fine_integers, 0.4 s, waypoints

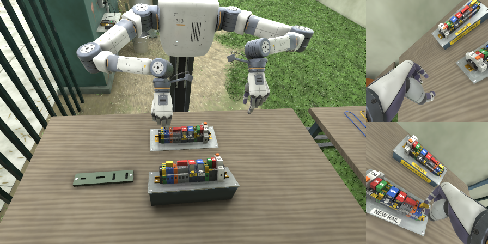R 591 -133 92, 2 0 -100, 100 -4 2, 1, tips 15 35 124, 16 58 125, 7 44 65, -10 42 58, -21 41 53. L 560 200 153, 0 0 -100, -100 0 0, 26, tips 15 -18 124, 15 -75 125, 7 -43 74, -10 -40 66, -21 -40 59. Base. Camera 1140 -158 693, -68 11 -72, 10 99 5
59094,-13300,9162,22517,21724,251,83,1519,3536,12406,1588,5816,12518,662,4422,6538,-966,4155,5831,-2130,4063,5301,55962,19953,15287,22208,-22211,37,2642,1511,-1777,12398,1521,-7492,12547,668,-4345,7401,-963,-4002,6615,-2094,-3952,5916,0,0,0

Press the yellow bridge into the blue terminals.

59007,-13356,8192,22623,21544,283,0,1600,4178,12212,1676,5194,12330,653,4416,6518,-972,4170,5807,-2099,4065,5298,55946,19955,15269,22209,-22212,37,2624,1489,-1711,12398,1514,-7536,12545,669,-4340,7338,-969,-4000,6586,-2070,-3955,5927,-1,-5,-4
